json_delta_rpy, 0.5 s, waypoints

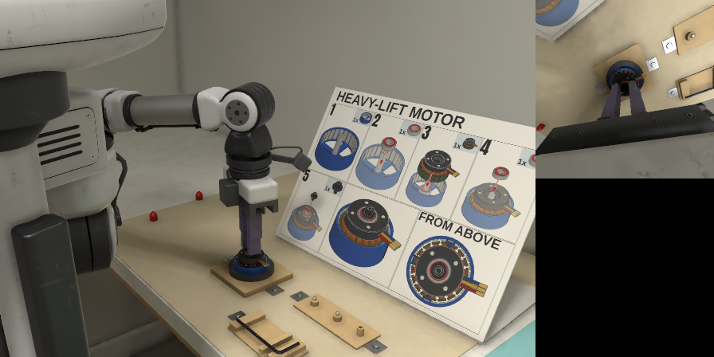R 541 -35 920, 1 -1 -100, -48 -88 0, 16. Base. Camera -76 -526 1332, 75 56 -36, 59 -80 0

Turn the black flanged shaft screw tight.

{"arm": {"position": {"x": -0.3, "y": -0.2, "z": 0.1}, "rotation": {"roll": 0.0, "pitch": 0.4, "yaw": 69.5}}, "base": {"forward": -0.3, "left": -0.1, "turn_left": 0.0}}
